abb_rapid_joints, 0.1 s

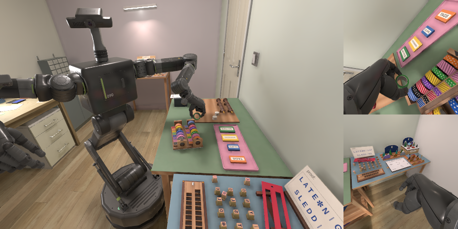R joints 55 112 -45 119 110 -46 35, 379 -413 284, 12 45 -88, 97 -26 0, 21, tips 15 21 125, 15 72 125, 6 43 75, -10 40 66, -21 39 60. L joints 98 52 -107 122 57 -101 105, 421 284 109, -18 16 -97, -77 -64 4, 24, tips 15 -20 124, 14 -72 125, 6 -45 62, -10 -42 56, -22 -42 51. Torso joints 263. Base. Camera 847 -412 547, -59 66 -46, 76 64 -6
T_ROB_R: MoveAbsJ [55.4,112.0,-45.2,118.7,110.4,-46.0,35.0], vmax, fine, tool0;
T_ROB_R: g_MoveTo 21.0;
T_ROB_R: Set_thumb [14.5,21.4,124.9];
T_ROB_R: Set_index [15.4,71.5,125.1];
T_ROB_R: Set_middle [6.3,43.2,74.6];
T_ROB_R: Set_ring [-9.8,39.9,66.3];
T_ROB_R: Set_little [-21.5,39.1,60.0];
T_ROB_L: MoveAbsJ [98.3,51.8,-106.5,121.8,56.5,-100.8,105.3], vmax, fine, tool0;
T_ROB_L: g_MoveTo 23.6;
T_ROB_L: Set_thumb [15.0,-20.1,124.3];
T_ROB_L: Set_index [14.3,-72.5,125.2];
T_ROB_L: Set_middle [6.4,-44.9,62.2];
T_ROB_L: Set_ring [-9.6,-42.1,56.2];
T_ROB_L: Set_little [-21.8,-41.5,50.5];
Set_torso [263.2];
Set_base [0.0,0.0,0.0];

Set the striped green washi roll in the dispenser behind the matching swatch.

T_ROB_R: MoveAbsJ [55.3,111.9,-45.5,118.7,110.3,-45.8,35.0], vmax, fine, tool0;
T_ROB_R: g_MoveTo 20.7;
T_ROB_R: Set_thumb [14.4,21.5,124.9];
T_ROB_R: Set_index [15.5,71.1,125.2];
T_ROB_R: Set_middle [6.3,43.2,74.7];
T_ROB_R: Set_ring [-9.8,39.9,66.4];
T_ROB_R: Set_little [-21.2,39.1,60.2];
T_ROB_L: MoveAbsJ [100.8,38.1,-110.6,117.4,66.5,-109.0,111.4], vmax, fine, tool0;
T_ROB_L: g_MoveTo 8.4;
T_ROB_L: Set_thumb [16.1,-36.2,121.2];
T_ROB_L: Set_index [16.4,-56.9,122.1];
T_ROB_L: Set_middle [6.4,-45.0,62.1];
T_ROB_L: Set_ring [-10.1,-41.5,56.6];
T_ROB_L: Set_little [-21.5,-41.6,50.4];
Set_torso [264.4];
Set_base [-0.1,-0.1,0.0];
